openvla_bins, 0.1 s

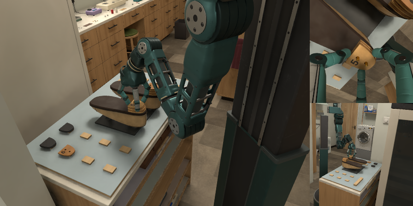R -72 0 933, 5 82 57, 94 15 -31, 50, tips 0 -33 152, 29 17 152, -29 17 152. Base. Camera 664, -5 -82 -57

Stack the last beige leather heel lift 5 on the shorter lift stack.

128 126 127 128 128 128 110 128 127 128 130 129 128 125 129 128 128 128 128
